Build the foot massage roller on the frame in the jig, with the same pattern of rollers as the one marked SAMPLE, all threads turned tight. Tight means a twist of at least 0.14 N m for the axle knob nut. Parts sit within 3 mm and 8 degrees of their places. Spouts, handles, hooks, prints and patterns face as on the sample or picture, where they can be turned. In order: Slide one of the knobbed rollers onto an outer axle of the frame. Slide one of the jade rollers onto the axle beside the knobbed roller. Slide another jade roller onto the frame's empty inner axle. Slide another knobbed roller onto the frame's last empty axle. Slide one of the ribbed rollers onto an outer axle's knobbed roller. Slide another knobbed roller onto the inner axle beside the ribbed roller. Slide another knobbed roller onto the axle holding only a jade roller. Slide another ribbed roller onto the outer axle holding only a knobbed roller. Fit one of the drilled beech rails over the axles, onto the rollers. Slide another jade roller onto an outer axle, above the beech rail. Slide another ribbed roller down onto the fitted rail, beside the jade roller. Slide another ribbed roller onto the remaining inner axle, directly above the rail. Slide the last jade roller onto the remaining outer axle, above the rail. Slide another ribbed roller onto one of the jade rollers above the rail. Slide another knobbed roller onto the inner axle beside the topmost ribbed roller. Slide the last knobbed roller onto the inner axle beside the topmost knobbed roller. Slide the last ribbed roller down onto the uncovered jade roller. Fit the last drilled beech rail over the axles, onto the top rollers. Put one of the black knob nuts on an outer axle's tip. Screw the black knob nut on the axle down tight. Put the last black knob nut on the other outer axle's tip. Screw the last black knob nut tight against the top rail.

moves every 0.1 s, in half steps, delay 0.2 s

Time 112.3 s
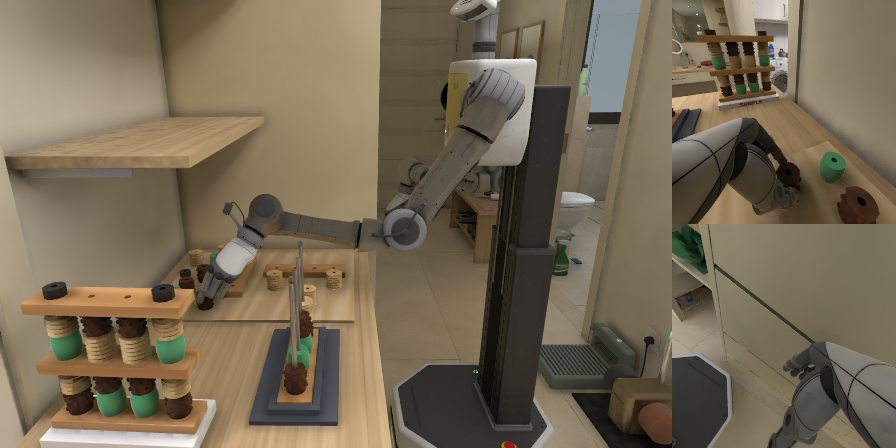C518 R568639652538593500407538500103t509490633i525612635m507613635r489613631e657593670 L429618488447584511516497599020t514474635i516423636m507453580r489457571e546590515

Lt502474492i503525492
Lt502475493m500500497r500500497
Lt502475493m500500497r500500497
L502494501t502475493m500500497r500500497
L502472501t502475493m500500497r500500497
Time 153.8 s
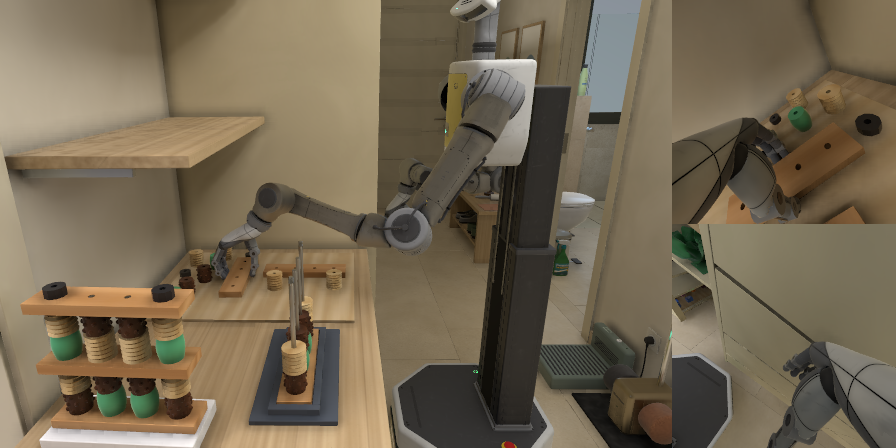C518 R568639652538593500407538500103t509490633i525612635m507613635r489613631e656593670 L439623528500600500600500499052t513485634i525416636m506417636r489417631e548588504

Lt503465493i499510498m500503498r500502499
Lt503466493i499515498m500507498
Lt503467492i499519496m500511497
L502484501t503468492m500512497
L502460501t503467492
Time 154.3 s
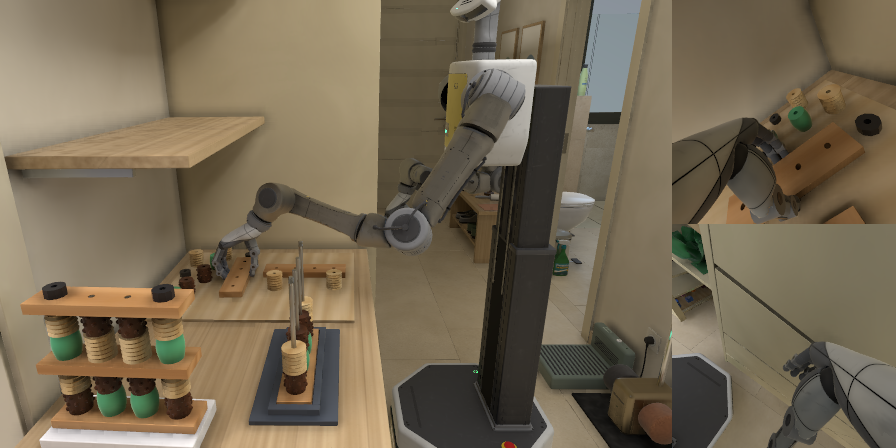C518 R568639652538593500407538500103t509490633i525612635m507613635r489613631e656593670 L439623528500600500600500499050t513483634i525416636m506416635r489416632e548588504

L503432497t503467492e483480484
L507410490t503467492m500511498
L513406471t503467492
L524416447t503467492r500503500
L534430426t503468492m500508498r500503500
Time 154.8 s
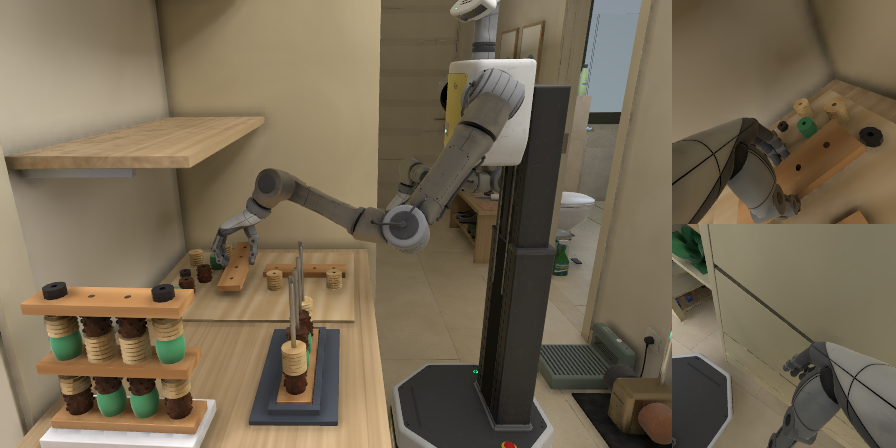C518 R568639652538593500407538500103t509490633i525612635m507613635r489613631e657593670 L440609527499600500600501499049t513483634i526417635m507417635r489421631e545584499

L540442413t503468492r500503500
L543448407t503468492i497520496r500503500
L543452407t503469492r500503500
L542450409t503469492r500501500
L543450407t503469492r500497501
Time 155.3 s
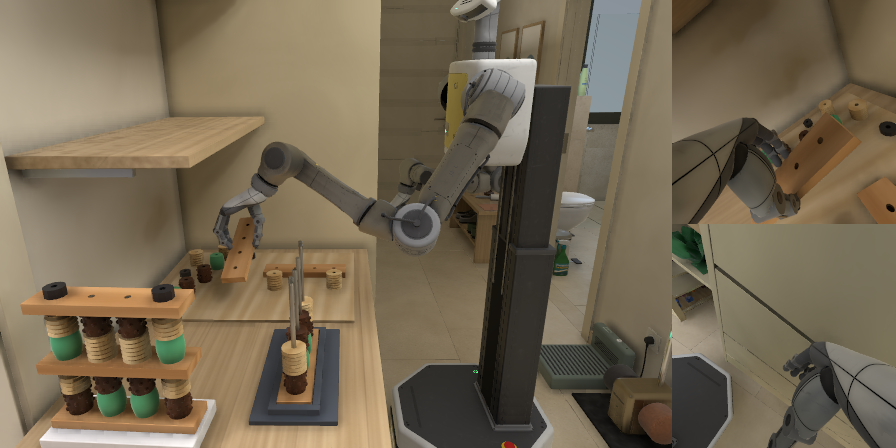C518 R568639652538593500407538500103t509490633i525612635m507613635r489613631e657593670 L449593507499600500600501499048t513482634i526416635m507418635r489425631e551580484

L542450409t503469492
L544452410t503469492
L543452412500502500500t503469492r500500499
L542450409t503469492r500501499
L542450409t503469492r500502499
